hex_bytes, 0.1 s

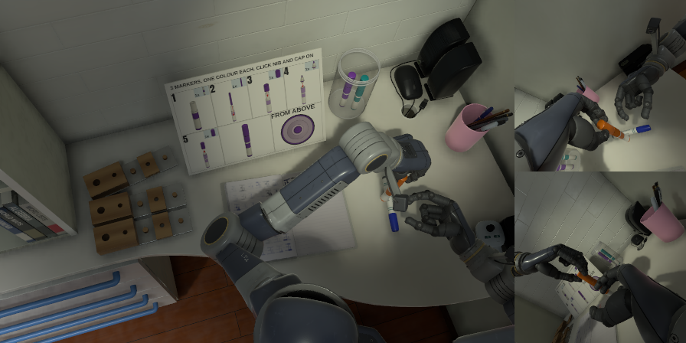R 342 989 328, -98 -1 19, 19 3 98, 31, tips 15 24 125, 24 70 126, 7 70 126, -10 40 66, -22 39 59. L 310 939 385, 5 100 3, -94 5 -33, 11, tips 15 -33 124, 25 -60 126, 6 -59 125, -10 -43 56, -22 -41 51. Base. Camera 1132, 1 92 39, 100 -1 0

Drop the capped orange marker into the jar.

8077F97FF80080B808AD080080080080080080080080080080080080080080080080B7FF7FB800800800FFF80080080080080080080080080080080080080080080087B7817C9
